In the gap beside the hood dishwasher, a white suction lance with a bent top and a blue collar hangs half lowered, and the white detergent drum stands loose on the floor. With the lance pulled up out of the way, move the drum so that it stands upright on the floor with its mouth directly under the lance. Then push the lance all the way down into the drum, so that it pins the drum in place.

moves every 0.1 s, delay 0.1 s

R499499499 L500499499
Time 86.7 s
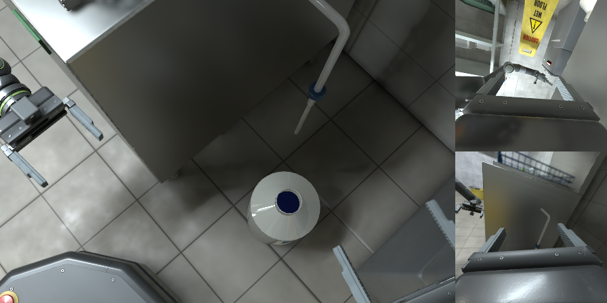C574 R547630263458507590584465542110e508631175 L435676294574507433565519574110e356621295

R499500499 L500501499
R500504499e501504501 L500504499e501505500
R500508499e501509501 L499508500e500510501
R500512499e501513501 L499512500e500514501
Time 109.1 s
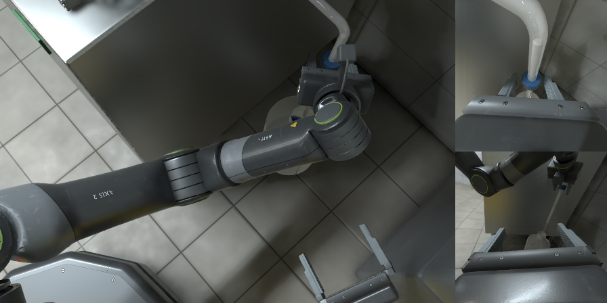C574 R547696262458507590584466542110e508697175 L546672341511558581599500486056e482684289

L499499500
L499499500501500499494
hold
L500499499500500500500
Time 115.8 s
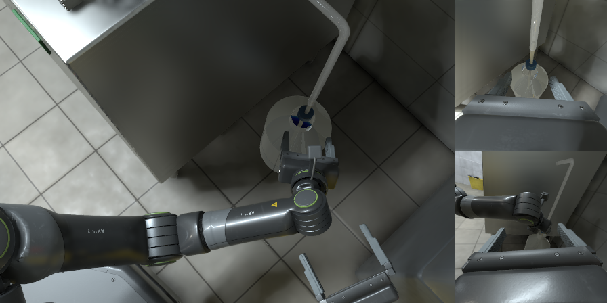C574 R547696262458507590584466542110e508697175 L544721319511557581599500486080e467706263

done
